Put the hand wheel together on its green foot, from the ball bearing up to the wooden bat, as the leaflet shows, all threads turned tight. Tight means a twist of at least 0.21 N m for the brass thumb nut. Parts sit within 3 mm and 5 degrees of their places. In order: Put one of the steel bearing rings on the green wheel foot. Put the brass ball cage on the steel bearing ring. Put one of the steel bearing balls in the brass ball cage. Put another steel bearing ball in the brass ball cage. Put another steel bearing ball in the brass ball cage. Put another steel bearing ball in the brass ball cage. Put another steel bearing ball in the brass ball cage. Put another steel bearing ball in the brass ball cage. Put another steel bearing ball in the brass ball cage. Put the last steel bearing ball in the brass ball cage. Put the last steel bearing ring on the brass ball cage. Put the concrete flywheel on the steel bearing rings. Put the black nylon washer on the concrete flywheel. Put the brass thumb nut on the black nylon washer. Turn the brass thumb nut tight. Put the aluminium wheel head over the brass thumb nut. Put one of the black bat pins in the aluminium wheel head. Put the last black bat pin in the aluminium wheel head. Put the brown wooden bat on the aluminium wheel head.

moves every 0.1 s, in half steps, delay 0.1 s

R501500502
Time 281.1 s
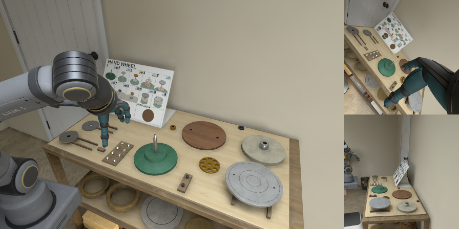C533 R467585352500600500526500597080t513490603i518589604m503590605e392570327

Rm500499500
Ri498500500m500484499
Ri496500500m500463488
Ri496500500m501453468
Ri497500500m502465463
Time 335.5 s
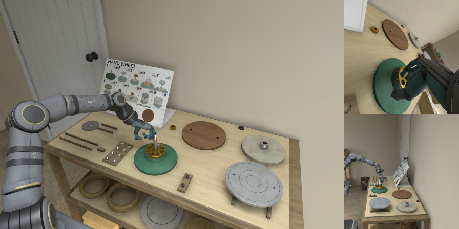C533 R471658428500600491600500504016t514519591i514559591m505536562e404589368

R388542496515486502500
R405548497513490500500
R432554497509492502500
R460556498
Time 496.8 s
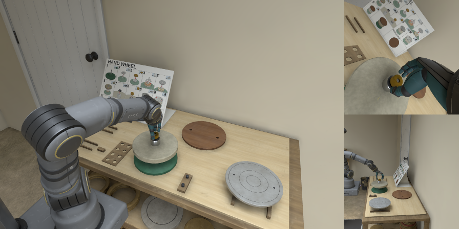C533 R485639419501600501509499600039t513513605i518566605m503565605e446568328

R502506499498370501500
R500506500498370501500
R500504500500370500500
R501502502500370500500
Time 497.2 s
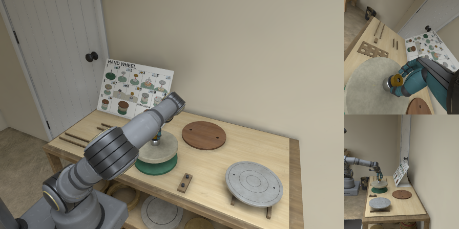C533 R485640418500600501435500576039t513513605i518566605m503565605e471581328

R502500501499370498500
R501500502498370499500e543550610
R501498502498374499500
R499498502498386499500
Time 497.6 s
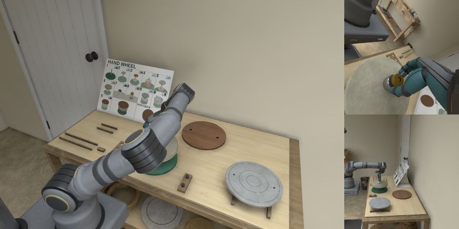C533 R485640418500600501400500507039t513513605i518566605m503565605e485593343

R501496502499408498500
R500496500499442498500
hold
hold
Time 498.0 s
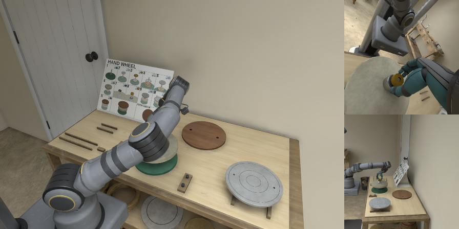C533 R485640419500600500410500457039t513513605i518566605m503565605e487598357

hold
Rt500502500i500499500m501499500
R500500500500504500500t500506500i500495500m501495500
R500500500500508500500m500495500
R500500500500516500500t500505500i500496500m500495500
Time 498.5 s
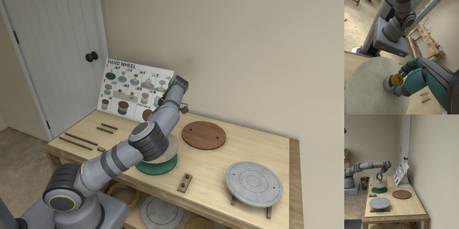C533 R485640419500600500410500457036t513515605i518564605m504563605e487598358

R500498500500528500500t500505500i500496500m500495500
R500498500502544499500t500505500i500496500m500495500
R500498500502570499500t500500499i500496500m500495500e494476445
R500500500500596500500t501503499i500499500m500499500
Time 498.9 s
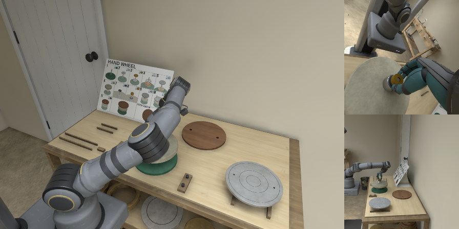C533 R485640419500600500404500471026t512520605i518559605m504557605e487597355

R502500499500616500500t502509498i500497499m500499499
R502500499501628502500t502516496i500493498m500497498
R502498499502632501500t502519495i499491498m500495498
R500498500502634501500e411424412
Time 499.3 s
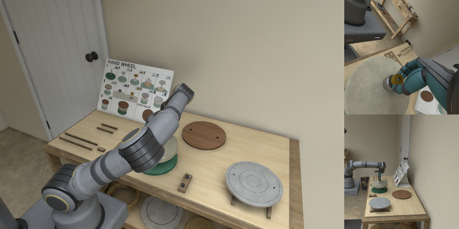C533 R485640419501600500406501534024t512521604i518558605m503557605e483590340

R498498501502632501500t503516496i499490498
R498498501502632501500
R498496501502632499500
R500498500500632500500
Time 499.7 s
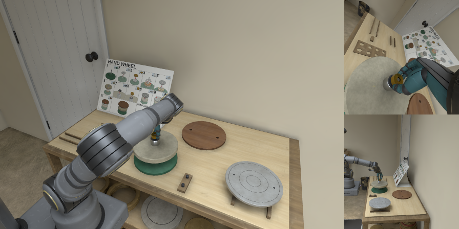C533 R486640418500600500459500591023t512521604i518558605m503556605e465576327

R500500500500624500500
R501502502501616502500
R501502502501610502500
R501500502501608502500
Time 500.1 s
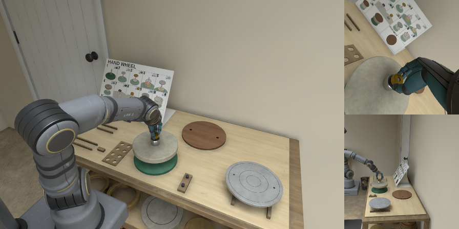C533 R485640418501600500534500594023t512522604i518558605m503556605e440566331

R501500502500608500500
R501500502499616498500
R501500502499626498500
R501498502499632498500
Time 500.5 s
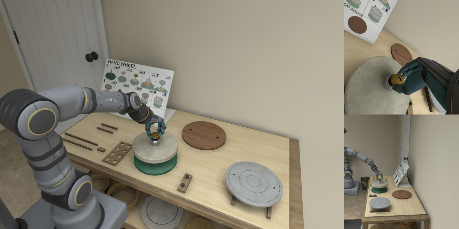C533 R485640418499600500585501553022t512522604i518558605m503556605e429564338

R502498501499634498500
R502498501499632498500
R502498501499632498500
R501498502498632499500
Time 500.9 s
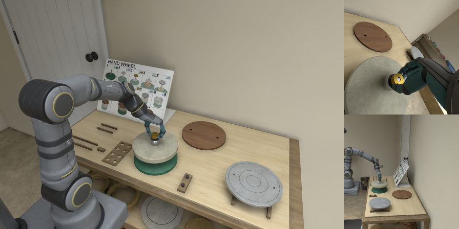C533 R485640418499600501597501476022t512522604i518558605m503556605e434564353

R501498502498630499500
R502498501498618499500
R502498501498598501500
R502498499498562501500
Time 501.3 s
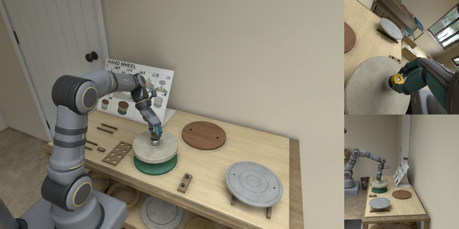C533 R485640418500600501553501415022t512522604i518558605m503556605e442570369

R502498499500530500500
hold
R502498499500502500500
hold
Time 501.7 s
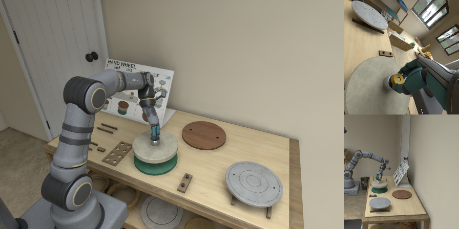C533 R485640419501600501527501404022t512522604i518558605m503556605e444572374

R502500499
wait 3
R502498499t503513497i500492498m500497499
R502496499498496501500t501505499i500497499m500499500
R502496499498474501500t500499500i500501500m500501500
R502498499500444500500t500499500i500501500
R502498499500410500500t500498500i500502500m500502500
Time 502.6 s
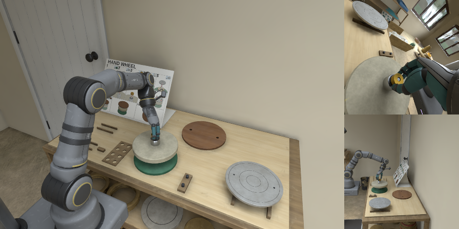C533 R485641419500600500531500405024t512521605i518559605m503556605e444572374

R502496499499388498500t500498500i500502500m500503500
R502496499499376498500t500495500i500505500m500506500
R500496500499370498500t500494500i500506500m500508500
R500498500500370500500i500504500m500506500
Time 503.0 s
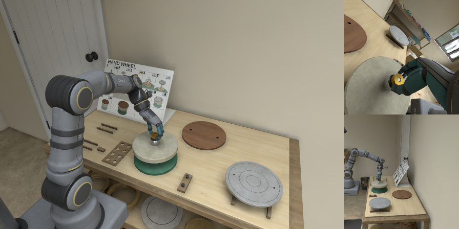C533 R485641418500600500580500440031t512518605i518562605m503560605e438567362

R500498500500370500500m500503500
R502498499500370500500
R502498499500372500500
R502498501500380500500
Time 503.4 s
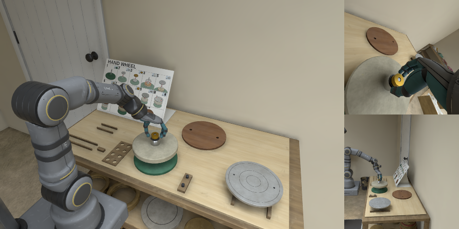C533 R485641418500600500599500515040t512513605i518566605m503566605e431564345

R502498501502390499500
R502498501502398499500
R504496501502400501500e554506463
R504498501501400502500
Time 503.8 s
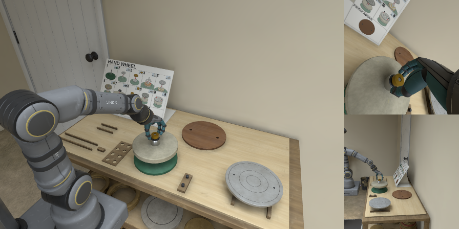C533 R485640418501600500566500575040t512513605i518566605m503566605e431564335

R502498501501392502500e585514483
R503498503500380500500e597520496
R502498501500372500500
R502500501500368500500
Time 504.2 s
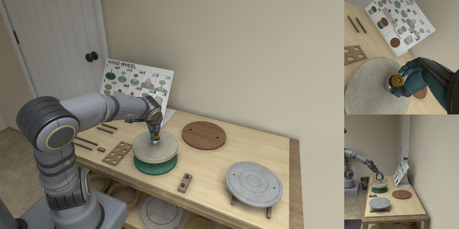C533 R485640418500600500508500600040t512513605i518566605m503566605e444566332

R502502499500368500500
R502506499500370500500
R502506499498370499500
R502504501498370499500
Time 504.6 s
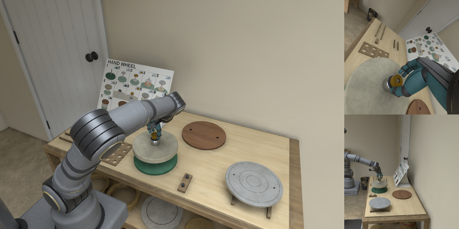C533 R485640418500600501433500575040t512513605i518566605m503566605e467575335

R501502502498370499500
R501500502498372501500
R500498500498382499500e527546590
R500498500499396498500
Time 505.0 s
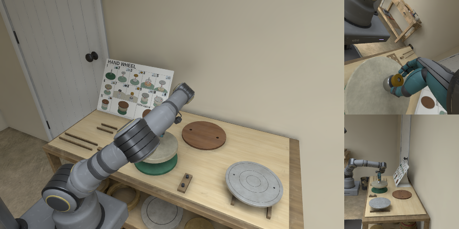C533 R485640418500600501400500505040t512513605i518566605m503566605e482589348

R500498500499430498500
R499498502500464500500
hold
R500498500499498498500
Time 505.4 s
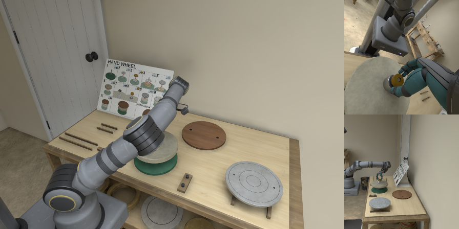C533 R485640418500600500409500458040t512513605i518566605m503566605e484593358

hold
Rt501503500i500498500m500499500
Rt501506500i500495500m500495500
R500498500500502500500i500495500
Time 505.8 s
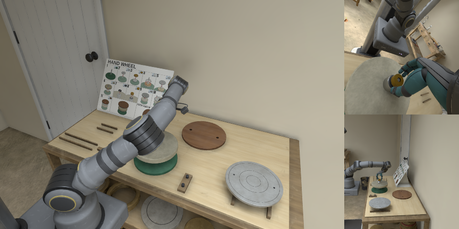C533 R485640418501600500410501457039t512514605i518565605m503566605e483593358

R500498500500506500500t500505500i500495500m500495500
R500500500500512500500t500504500i500495500m500495500
R501500502500526500500t500504500i500495500m500495500
R500500500500540500500t500499500i500495500m500495500
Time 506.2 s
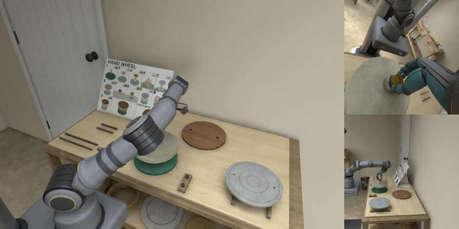C533 R485640418501600500409501459027t513519605i518559605m503559605e483593358

R500500500502566499500i500499500m500495500e492476452
R500500500502592499500t500503499i500497499m501500500
R502500499502614501500t501511498i499494498m500499499
R502498499501626502500t502517496i499490497m500497498e448440411
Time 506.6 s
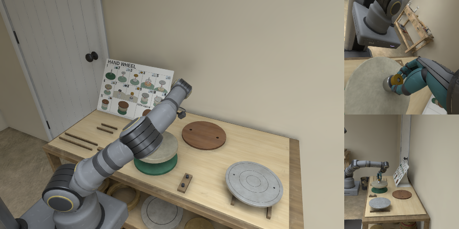C533 R485640419501600500400501493025t512518605i518557606m503556605e482590351

R500498500501630502500t503519495i499489497m500495498
R500498500501632502500i499488497
R500498500502632499500
R500496500502634499500
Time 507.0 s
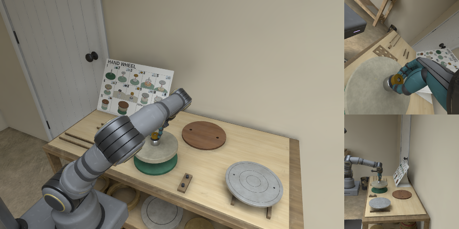C533 R485640418501600500424501565023t511521604i518557605m503556605e471579336

R500498500502632499500e359436484
R500500500501630502500e372454492
R500502500501622502500
R500500500500612500500
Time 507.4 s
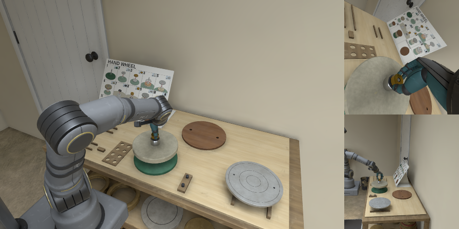C533 R485640418501600500494500600023t511521604i518557606m503556605e448567332

R500500500500604500500
R500500500500602500500
R500500500500602500500
R500500500499608498500
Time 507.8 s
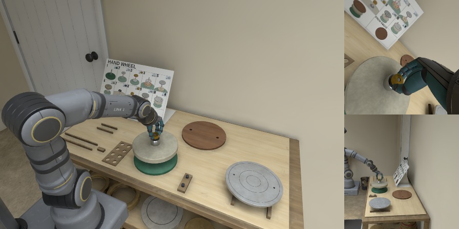C533 R485640418500600500556500583022t512521604i518557606m503556605e433564334

R501500502499618498500t504516495
R501500502499626496500
R502500501501632496500
R501498502499632496500
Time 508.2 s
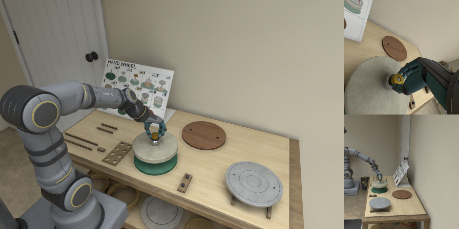C533 R485641418499600500596501528022t513522604i518558606m503556605e429564343

R501498502499634498500
R501498502499632498500
R501500502499632498500
R501498502500626500500
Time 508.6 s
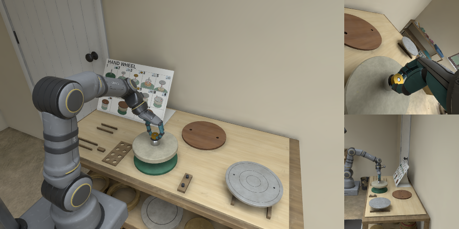C533 R485641418500600501587500450022t513521604i517557606m503555605e437566359

R502498501498614501500
R502498501498584501500t502516496
R502498499498548501500
hold
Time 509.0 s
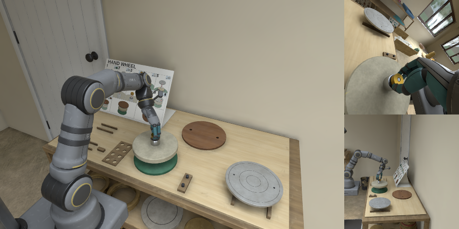C533 R485641418500600500535500406022t513521604i517557606m503555605e445572373

hold
Rt502512497i500491497m500498499
hold
Rt501506499i500496499m500499500
Rt500501500i499500500m500499500
R500498500500486500500t500499500i499501500m500501500
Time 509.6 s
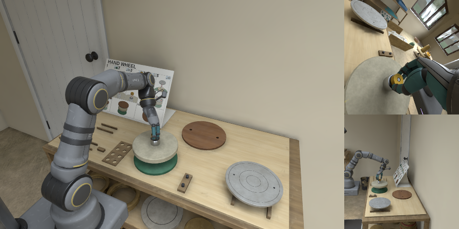C533 R485641418500600500527500404024t513520604i518557605m503556605e446573374

R500498500500460500500t500499500i500501500m500502500
R500498500500428500500t500498500i500502500m500503500
R500498500500400500500t500497500i500503500m500503500
R500498500500382500500t500494500i500507500m500507500
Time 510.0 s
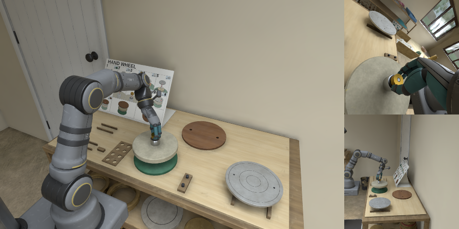C533 R485640418500600500552500415028t512518605i517560606m503558605e443571371

R502500499499374498500
R502500499499370498500i500503500
R500500500498370501500t500499500
R500498500498370501500m501501501
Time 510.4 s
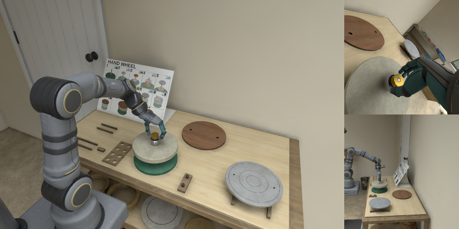C533 R485641418501600500597499475039t512513605i517566606m503564605e435565356

R500498500500372500500
R502498499500376500500m500501500
R502498499502384499500e506504436
R502498501502392501500
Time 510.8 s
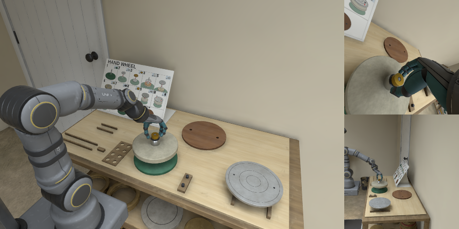C533 R485641418501600499587500550040t512513605i517565606m503565605e429564341

R502500501501398502500e557508454
R504500501501400502500
R502500501500402500500
R502498501500404500500
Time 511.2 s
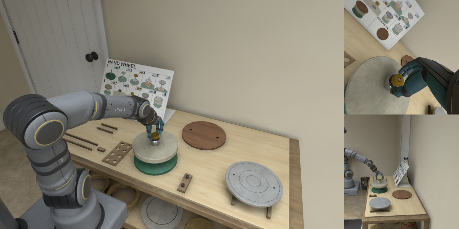C533 R485640418501600500541500591040t512513605i517565606m503566605e436565332

R502500501500420500500
R502502501500450500500
hold
hold
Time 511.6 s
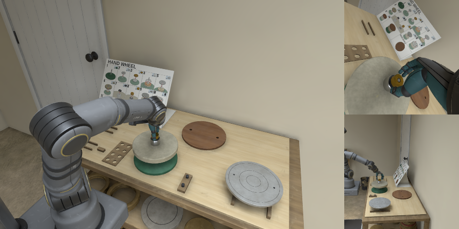C533 R485640418501600500500500600040t512513605i517565606m503566605e448568329

hold
Rt500503500i500497500m500498500
R502500499498504501500t500505500i500494500m500495500
R502500499498508501500t500505500
R501500502500514500500t500505500i500494500m500495500
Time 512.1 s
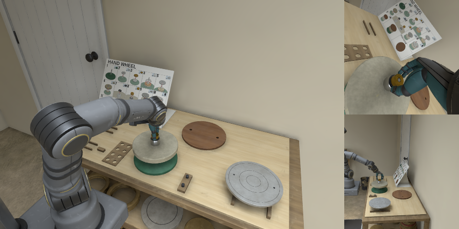C533 R485640418501600500500500600033t512516605i517561606m503563605e449568330

R501500502500528500500t500505500i500493500m500495500
R502500501500544500500t500505500i500499500m500495500
R502500499500566500500t501500500m500495500
R502500499500586500500t501503499i500494498m500499499
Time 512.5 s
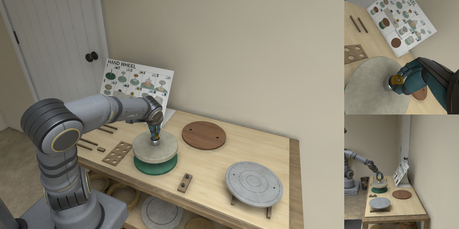C533 R485640418501600499519500598026t512520605i518559606m503558605e444566331

R500500500502598499500t501509498i500489498m500499499
R500502500502602499500t501515496i500487497m501497498
R502502499502604499500t502516495i499486496m501495498
R502500499500614500500
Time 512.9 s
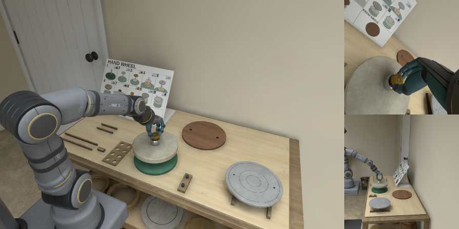C533 R485640418500600500569500572022t511522604i518557606m504557605e432564335

R504500501499624498500t504515496
R504500499501632498500m500496499
R504498499501634498500
R502498499501634498500
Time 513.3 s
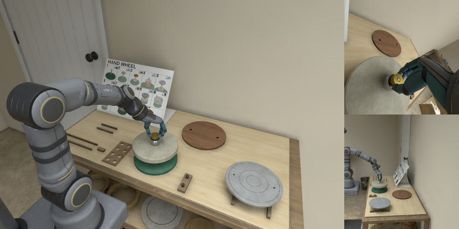C533 R485641418500600500600500506022t513521604i518557605m504555604e430564345

R502500499499634498500
R502500499499632498500
R501500498498630501500
R501500498498618501500
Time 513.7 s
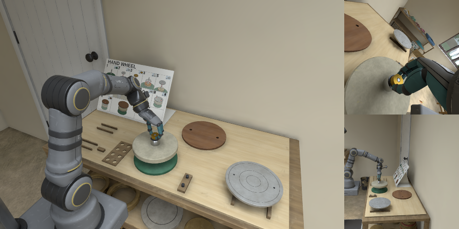C533 R485641418501600501574500432022t512521604i518556605m504555604e438567362

R501500498498600501500
R501498498500562500500
R501498498500530500500
hold
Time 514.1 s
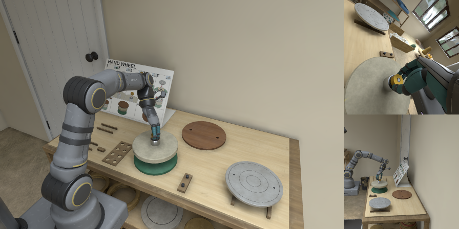C533 R485641418501600500529500404022t512520604i518556605m504555604e445572373

Rm500499500
hold
Rt503512497i500492498
R502500499499500502500t501504500i500498500m500499500
R500500500499494504500t500499500i500501500m500500499
R501500502499470504500t500499500i500501500m500501500
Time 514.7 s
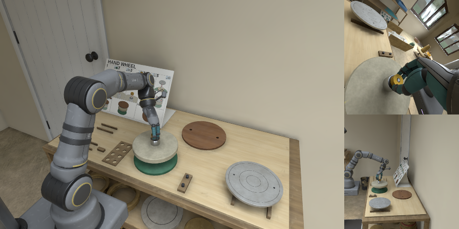C533 R485641418501600500527500404023t512520604i518556606m504555605e445572374

R501500502501442502500t500499500i500502500m500503500
R500500500500410500500t500498500i500502500m500503500
R500498500500388500500t500494500i500507500m500507500
R500498500500374500500t501494500i500508500m500508501
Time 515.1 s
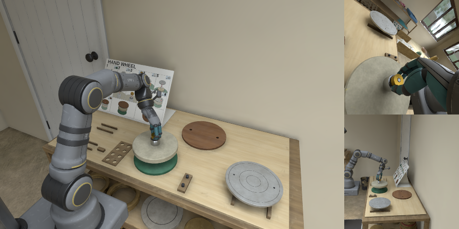C533 R485641418500600500553500415028t511518605i518559606m503558604e442570370

R500498500501370502500t501497500i500505500m500506501
R500500500501370502500
R500500500501370502500
R502500499502370499500
